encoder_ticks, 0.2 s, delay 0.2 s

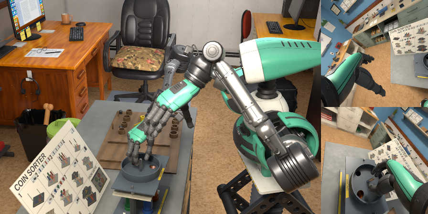R joints 118 27 -103 107 76 -52 54, 483 67 209, 5 7 -100, 81 58 8, 30, tips 15 24 124, 23 70 125, 6 69 125, -10 40 66, -22 39 59. L joints 138 64 -79 97 -93 111 -136, 425 331 480, 0 -1 -100, -96 -26 0, 96, tips 15 12 123, 21 -106 124, 4 -106 125, -13 -107 122, -28 -104 102. Torso joints 269. Base. Camera 548 1185 977, -10 -89 -45, -99 11 1
3390,2361,881,3269,2917,1451,2667,30,15,24,124,23,70,125,6,69,125,-10,40,66,-22,39,59,3618,2774,1145,3150,991,3306,501,96,15,12,123,21,-106,124,4,-106,125,-13,-107,122,-28,-104,102,269,0,0,2048

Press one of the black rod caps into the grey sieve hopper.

3424,2443,903,3309,2947,1387,2683,30,15,25,125,23,69,126,6,69,125,-10,40,65,-21,39,59,3619,2772,1145,3150,991,3306,502,96,15,12,123,21,-106,124,4,-106,125,-13,-107,122,-28,-104,102,269,0,0,2048
